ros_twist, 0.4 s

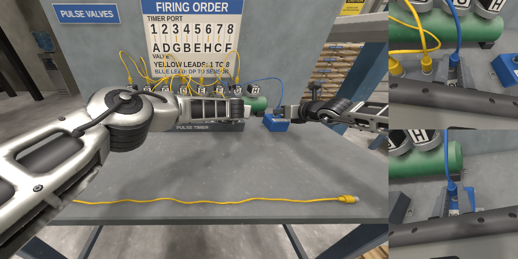R 673 -363 78, 90 17 -41, 18 -98 0, 16. L 673 -173 78, 86 -31 -41, -33 -94 1, 16. Base. Head 0 32. Camera 127 1 327, 85 0 -53, 0 -100 0

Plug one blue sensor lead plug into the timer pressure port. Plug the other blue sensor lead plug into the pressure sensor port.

right_twist: {linear: {x: 0.000, y: 0.000, z: -0.034}, angular: {x: 0.00, y: 0.00, z: 0.00}}
right_gripper: {position: 0.000}
left_twist: {linear: {x: -0.001, y: -0.002, z: -0.031}, angular: {x: 0.00, y: -0.01, z: 0.00}}
left_gripper: {position: 0.000}
cmd_vel: {linear: {x: 0.000, y: 0.000}, angular: {z: 0.000}}
head: {pan: 0.00, tilt: 0.00}
